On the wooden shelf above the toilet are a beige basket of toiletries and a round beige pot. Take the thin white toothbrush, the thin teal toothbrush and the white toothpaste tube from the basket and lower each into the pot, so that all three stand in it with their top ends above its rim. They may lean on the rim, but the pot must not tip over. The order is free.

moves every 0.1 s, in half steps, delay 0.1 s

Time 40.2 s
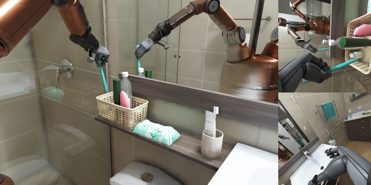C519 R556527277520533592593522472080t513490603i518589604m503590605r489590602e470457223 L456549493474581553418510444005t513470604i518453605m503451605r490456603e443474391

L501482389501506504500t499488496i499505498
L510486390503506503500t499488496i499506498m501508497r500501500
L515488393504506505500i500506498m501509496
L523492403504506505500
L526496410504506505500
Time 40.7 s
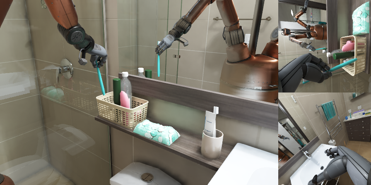C519 R556527277520533592593522472080t513490603i518589604m503590605r489590602e470457223 L459545464474578557415509449004t513469604i518454605m502452606r490457603e439457372

L536498415504506502500
L546502417504508502500t498492497i500502499m501507496
L555504420505508503500
L567506421505508503500
L576508423505508503500i499501500m501507497
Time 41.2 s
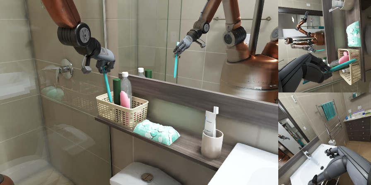C519 R556527277520533592593521472080t513490603i518589604m503590605r489590602e470457223 L472546442476575562411509455004t513470604i518455604m502452605r490457603e440452361

L584512429505506503500
L591514434504506505500
L595516442504508505500
L598516449504508502500
L599518456504506502500
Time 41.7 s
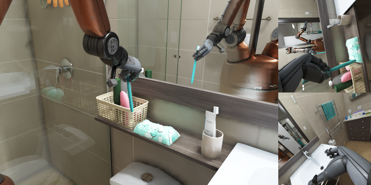C519 R556527277520533592593522472080t513490603i518589604m503590605r489590602e470457223 L496550426478571567408508461004t513470604i517454605m502452605r490457603e464456345

L602516459504506502500
L603514461504506502500
L604512465504506502500
L603512471
L603510474501504502500
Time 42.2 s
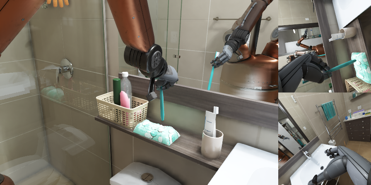C519 R556527277520533592593522472080t513490603i518589604m503590605r489590602e470457223 L524554416479568570406507465004t513470604i517454605m502452605r490457603e483470328

L603508474501504502500
L604504475503504500500
L604500475
L599500475
L587498476
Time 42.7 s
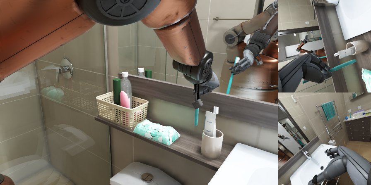C519 R556527277520533592593522472080t513490603i518589604m503590605r489590602e470457223 L553555410481567571406507468004t513470604i517454605m502452605r490457603e496492314

L570494481
L544494484t497492497
L522496489501500502500
L509498495
hold
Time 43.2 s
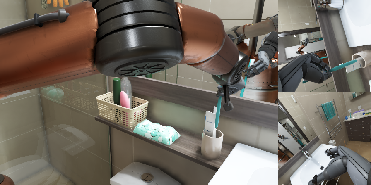C519 R556527277520533592593522472080t513490603i518589604m503590605r489590602e470457223 L564554406480567572406507468004t512470604i517454605m502452605r490457603e499503312

hold
L506502508500502500500
L514510517
L522526526502502499500
L526544531
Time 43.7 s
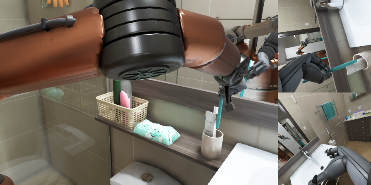C519 R556527277520533592593522472080t513490603i518589604m503590605r489590602e470457223 L567557409481567572405507469004t512470604i517454605m502452605r490457603e501506316

L521558525
L510568515
L504572507
L501570507500502500500
L502564506
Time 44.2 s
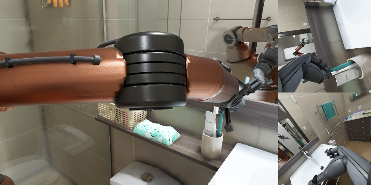C519 R556527277520533592593522472080t513490603i518589604m503590605r489590602e470457223 L570575413482566573405507469004t512470604i517454605m502452605r490457603e504520321

L501554507
L501540504
L500526503
hold
L500502500
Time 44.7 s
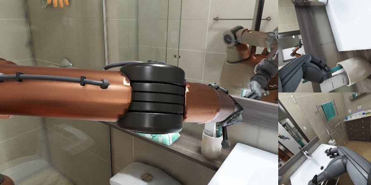C519 R556527277520533592593522472080t513490603i518589604m503590605r489590602e470457223 L570584415482566573405507470004t512470604i517454605m502452605r490457603e505528323

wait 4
L498498501
hold
hold
L500498500
hold
hold
Lt499496499i500501500m501504498
Lt500501500i500501500m500501500
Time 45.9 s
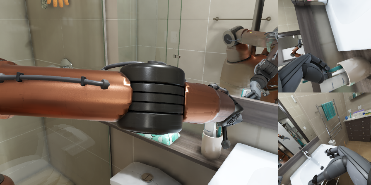C519 R556527277520533592593522472080t513490603i518589604m503590605r489590602e470457223 L571584415482566573405507470004t512470604i517454605m502452605r490457603e505528323

Lt500502500i500498500m500498500r500498500
L499498498t500504500i500495500m500496500r500495500
Lt500510499i500487500m500489499r500482501
Lt500513500i500485501m500486500r500480500
Lt500509500m501490500r500486499
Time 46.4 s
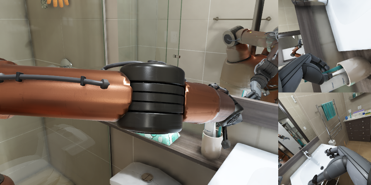C519 R556527277520533592593522472080t513490603i518589604m503590605r489590602e470457223 L571584415482566573405507470019t512477604i517446605m502444605r489447603e505527323

Lr500494499
hold
L500500500
hold
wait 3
L499500493
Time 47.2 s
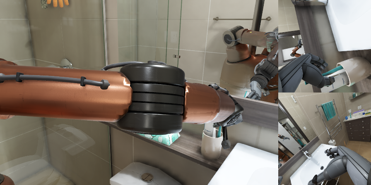C519 R556527277520533592593522472080t513490603i518589604m503590605r489590602e470457223 L571584415482566573405507470034t512484604i517438606m503437605r489437602e505528323

L500498484
L500496466
L498492442
L492484426
L482474416e479486416
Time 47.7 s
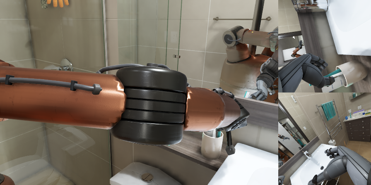C519 R556527277520533592593522472080t513490603i518589604m503590605r489590602e470457223 L570582403482566573405507470034t512484604i517438606m503437605r489437602e503526312

L474468420
L471466431
L473470449
L480480467
L489490483
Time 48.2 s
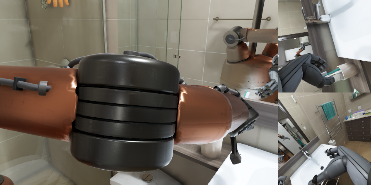C519 R556527277520533592593522472080t513490603i518589604m503590605r489590602e470457223 L564575387482566573405508470034t512484604i517438606m503437605r489437602e497520296

L495496494
hold
hold
hold
hold
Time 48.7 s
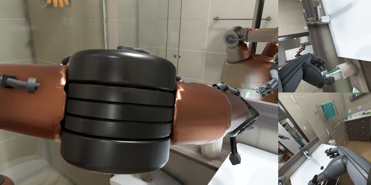C519 R556527277520533592593522472080t513490603i518589604m503590605r489590602e470457223 L563574386482566573405507470034t512484604i517438606m503437605r489437602e496519295

hold
hold
L500498500
hold
hold
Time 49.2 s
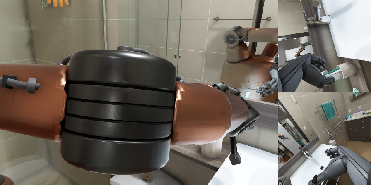C519 R556527277520533592593522472080t513490603i518589604m503590605r489590602e470457223 L563574386482566573405507470034t512484604i517438606m503437605r489437602e496519295

done
